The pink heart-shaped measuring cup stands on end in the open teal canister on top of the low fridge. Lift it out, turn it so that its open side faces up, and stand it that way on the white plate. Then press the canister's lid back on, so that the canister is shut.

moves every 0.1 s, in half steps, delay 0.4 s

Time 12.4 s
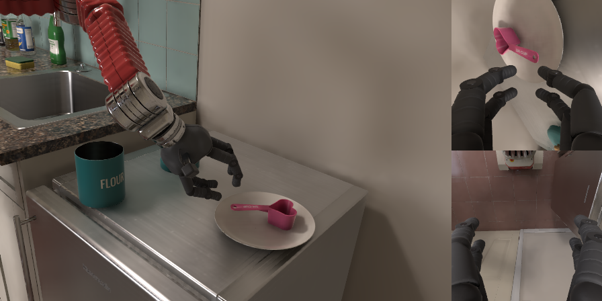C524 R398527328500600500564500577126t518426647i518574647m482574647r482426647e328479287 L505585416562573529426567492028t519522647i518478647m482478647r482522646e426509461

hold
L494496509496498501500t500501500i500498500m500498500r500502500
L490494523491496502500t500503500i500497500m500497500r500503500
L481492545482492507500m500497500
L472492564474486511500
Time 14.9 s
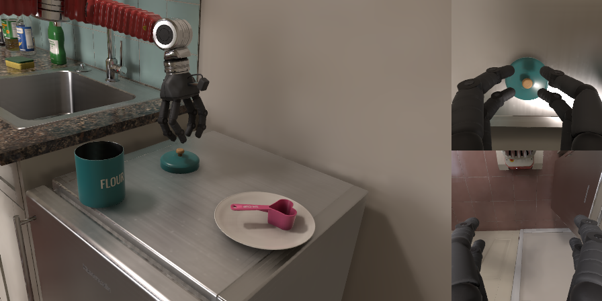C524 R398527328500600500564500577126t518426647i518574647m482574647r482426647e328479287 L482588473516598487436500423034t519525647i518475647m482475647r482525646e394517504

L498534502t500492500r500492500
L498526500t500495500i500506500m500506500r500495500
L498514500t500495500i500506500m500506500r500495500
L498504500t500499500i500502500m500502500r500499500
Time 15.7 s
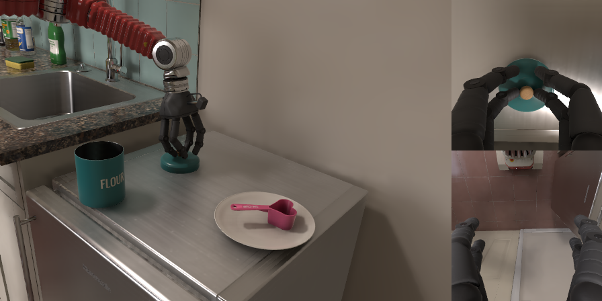C524 R398527328500600500564500577126t518426647i518574647m482574647r482426647e328479287 L481599473517598487436501423017t519517647i518483647m482483647r482518647e396517503

Li500508496
Lt500500499i500501500m500512495r500487495
L498496502t500507502i500491503m500503499r500497499
L498486500
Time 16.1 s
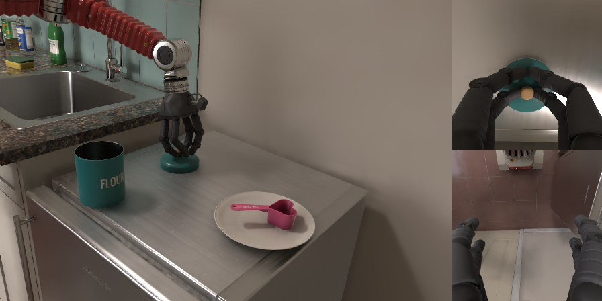C524 R398527328500600500564500577126t518426647i518574647m482574647r482426647e328479287 L481599473516598487436500423000t519508643i518496642m482485646r482516646e397517503

L496474497t500503502i500494503m500505499r500495499
L492454490t500498500i500502500m500509497r500491497
L483438483i500503499m500508497r500492497
L473426471t500499499i500502499m500507497e475512516
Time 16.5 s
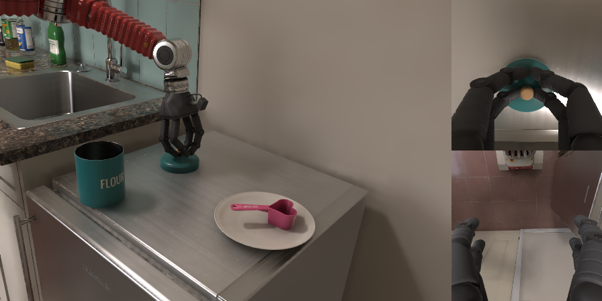C524 R398527328500600500564500577126t518426647i518574647m482574647r482426647e328479287 L481598473516598487436500423006t518513644i518490644m482484646r482517646e396517503

L465420459t500501500r500493498
L460420454i500499500m500506498r500494498
L456422449
L453434445i500498500
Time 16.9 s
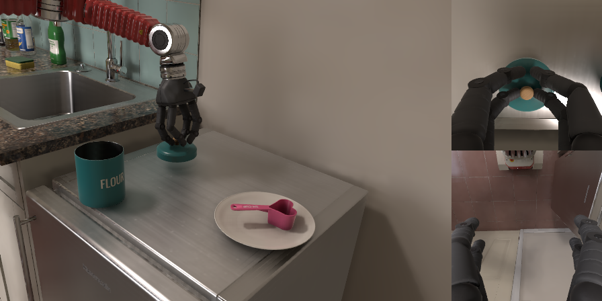C524 R398527328500600500564500577126t518426647i518574647m482574647r482426647e328479287 L478586469516598487436500423004t519511644i518491644m482484646r482517646e392518506

L450446440m500506498
L443466435
L440482428e498504502
L436494425i500500501e505504497
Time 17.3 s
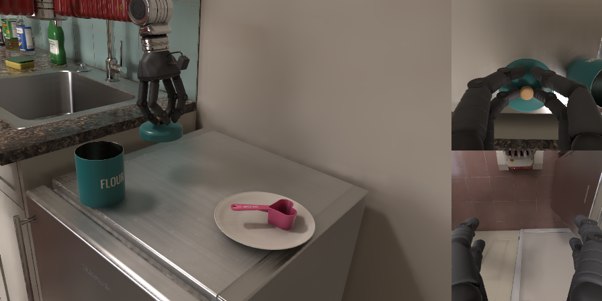C524 R398527328500600500564500577126t518426647i518574647m482574647r482426647e328479287 L469570458516598487436500423006t519512645i518490644m482484646r482517646e389518508

L436500425e509502494
L443506435m500505498r500495498
L452510442
L466512461
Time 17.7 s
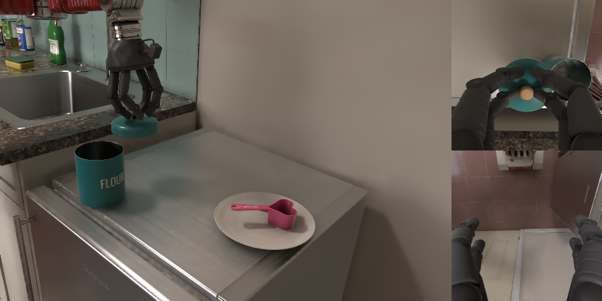C524 R398527329500600500564500577126t518426647i518574647m482574647r482426647e328479287 L456566442516598487436500423007t519512645i518489644m482484646r482517646e389518508

L480510478
L490506490
L496500497
hold
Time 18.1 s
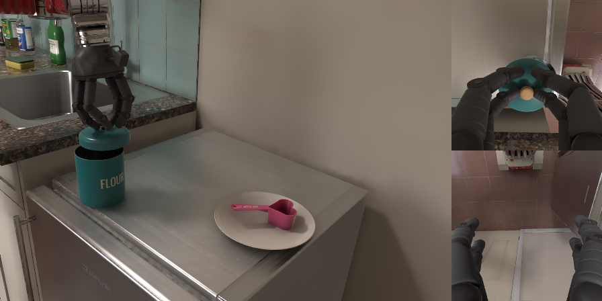C524 R398527328500600500564500577126t518426647i518574647m482574647r482426647e328479287 L446568430516598487436500423007t519512645i518489645m482484646r482517646e391517506

hold
hold
L500500500
L502502500
L502508500
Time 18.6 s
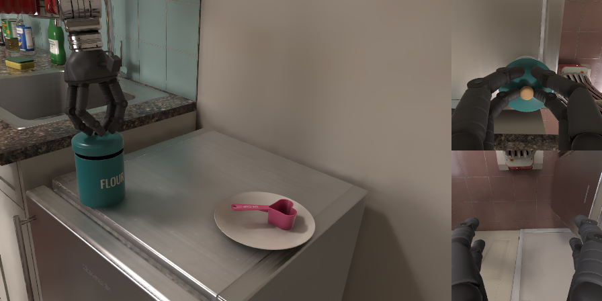C524 R398527328500600500564500577126t518426647i518574647m482574647r482426647e328479287 L445569429516598487436500423007t519512645i518489645m482484646r482517646e392517506

L500514500
L500518502
L500518502
L500518502
L500518500
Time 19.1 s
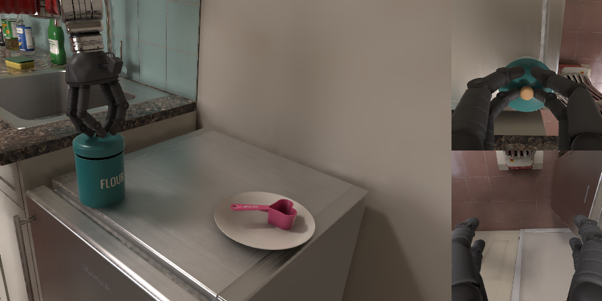C524 R398527328500600500564500577126t518426647i518574647m482574647r482426647e328479287 L445571429516598487436500423007t519512645i518489645m482484646r482517646e392517506

L500520498
L500526500
L502528500m500506500r500495500
L502528500
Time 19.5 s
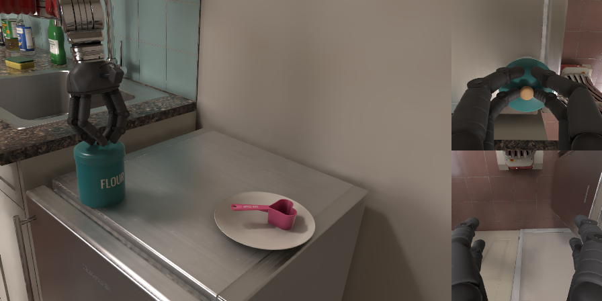C524 R398527328500600500564500577126t518426647i518574647m482574647r482426647e328479287 L445575429516598487436500423007t519512645i518489645m482484645r482517645e392517506

hold
hold
hold
hold
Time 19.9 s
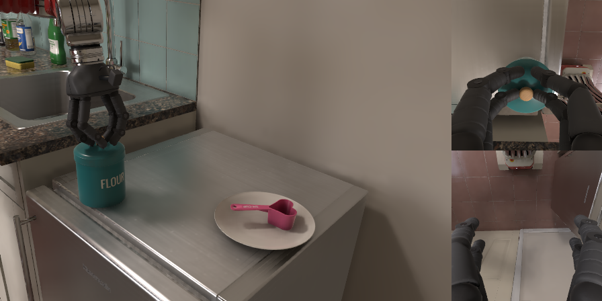C524 R397527328500600500564500577126t518426647i518574647m482574647r482426647e328479287 L445575429516598487436500423007t519512645i518489645m482483644r482517644e393516506

hold
hold
hold
hold
hold
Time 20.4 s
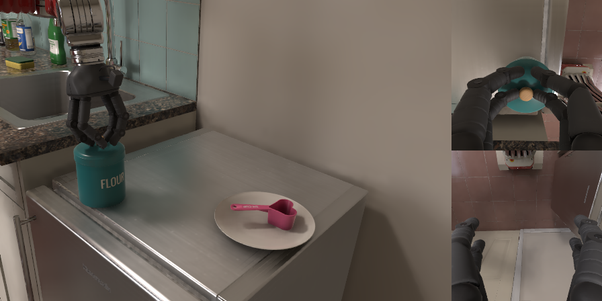C524 R397527328500600500564500577126t518426647i518574647m482574647r482426647e328479287 L445575429515598488436501423007t519512645i518489645m482482644r482516644e393516505

hold
hold
hold
hold
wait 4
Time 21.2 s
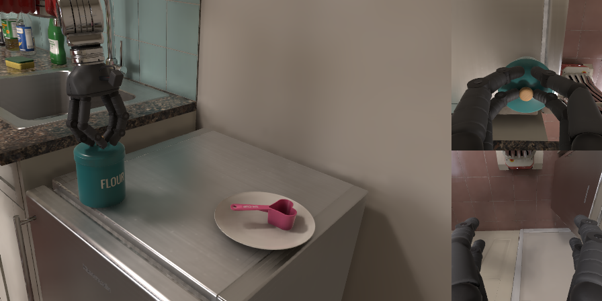C524 R397526328500600500564500577126t518426647i518574647m482574647r482426647e328479287 L445575429515598488436501423007t519512645i518489645m482482644r482516644e393516505

hold
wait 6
L502522502
L500514502t500501501
L500506502t500505501i500495501m500501501r500500501
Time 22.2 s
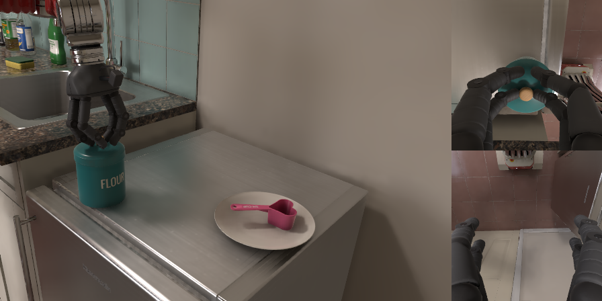C524 R397526328500600500564500577126t518426647i518574647m482574647r482426647e328479287 L445575429515598488436501423007t519512645i518489645m482482644r482516644e393516505

L498498502t500513502i500486502m500492502r500509502
L498496500t500518502i500480502m500486502r500515502
L498494500t500515501i500483501m500484501r500516501
L498484502t500508500m500485501r500514501
L498466502m500491500r500507500
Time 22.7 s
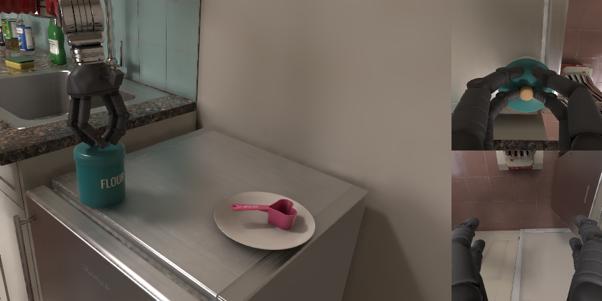C524 R398527328500600500564500577126t518426647i518574647m482574647r482426647e328479287 L445575429515598488436500423016t519517646i518485645m482482645r482517645e393517506

L498442502m500498500r500501500e500508498
L495420503m500502500e502502500
L493406507r500498500e505496497
L488406508e509496494
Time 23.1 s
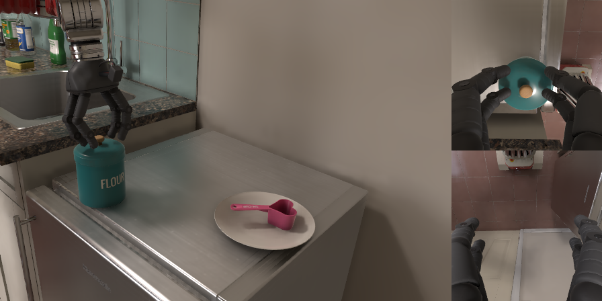C524 R398527329500600500564500577126t518426647i518574647m482574647r482426647e328479287 L445572429516598487436500423047t519532647i518469647m482466647r482534647e392516506

L493416507
L495442505
L498468502
hold
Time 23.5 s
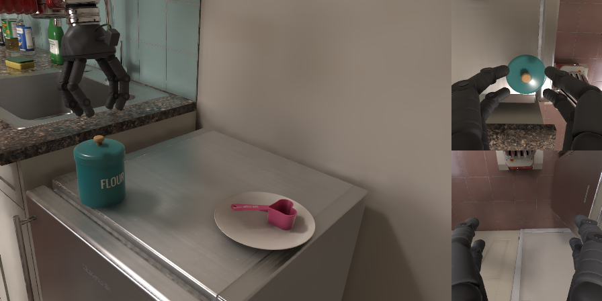C524 R398527329500600500564500577126t518426647i518574647m482574647r482426647e328479287 L443553430516598486436500423047t519532647i518468647m482467647r482533647e393517505

hold
hold
hold
hold
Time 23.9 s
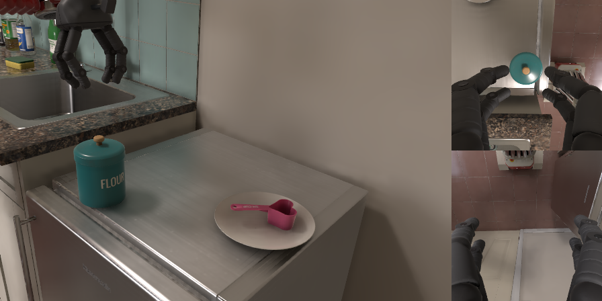C524 R398527328500600500564500577126t518426647i518574647m482574647r482426647e328479287 L443545430516598487436500423047t519532647i518468647m482468647r482532647e395516504

hold
hold
hold
hold
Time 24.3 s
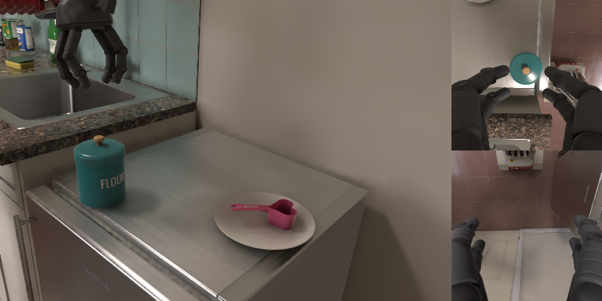C524 R398527328500600500564500577126t518426647i518574647m482574647r482426647e328479287 L443545430516598487436500423047t519532647i518468647m482468647r482532647e395516504

hold
hold
hold
hold
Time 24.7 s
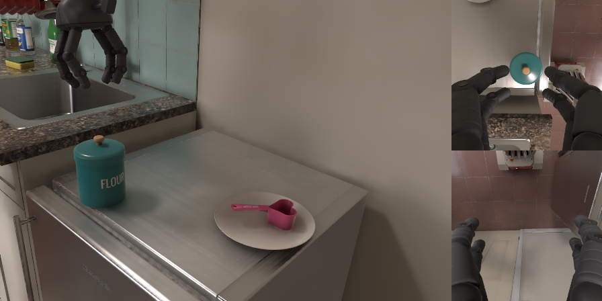C524 R398527328500600500564500577126t518426647i518574647m482574647r482426647e328479287 L443545430516598487436500423047t519532647i518468647m482468647r482532647e395516504

done
